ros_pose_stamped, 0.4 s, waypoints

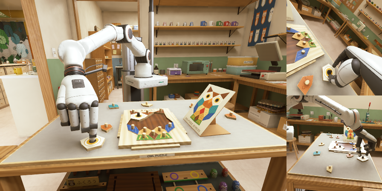R 670 -534 879, 1 -2 -100, 100 1 1, 19, tips 21 38 177, 22 94 178, 9 62 106, -14 57 93, -30 56 85. Base. Camera 1107 -564 1119, -85 45 -27, 48 88 -1
pose: {position: {x: 0.6703, y: -0.5339, z: 0.8791}, orientation: {x: 0.704, y: 0.710, z: -0.003, w: 0.008}}
gripper: {position: 0.0191}
thumb: {thumb_x: 0.0214, thumb_y: 0.0378, thumb_z: 0.1768}
index: {index_x: 0.0216, index_y: 0.0944, index_z: 0.1783}
middle: {middle_x: 0.0092, middle_y: 0.0619, middle_z: 0.1056}
ring: {ring_x: -0.0137, ring_y: 0.0569, ring_z: 0.0934}
little: {little_x: -0.0300, little_y: 0.0556, little_z: 0.0849}
base: {forward: 0.0000, left: 0.0000, turn_left: 0.000}

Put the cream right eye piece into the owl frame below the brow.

pose: {position: {x: 0.6712, y: -0.5319, z: 0.8671}, orientation: {x: 0.704, y: 0.710, z: -0.002, w: 0.009}}
gripper: {position: 0.0062}
thumb: {thumb_x: 0.0215, thumb_y: 0.0466, thumb_z: 0.1770}
index: {index_x: 0.0228, index_y: 0.0843, index_z: 0.1784}
middle: {middle_x: 0.0091, middle_y: 0.0620, middle_z: 0.1059}
ring: {ring_x: -0.0138, ring_y: 0.0571, ring_z: 0.0936}
little: {little_x: -0.0296, little_y: 0.0556, little_z: 0.0849}
base: {forward: -0.0001, left: 0.0000, turn_left: 0.000}
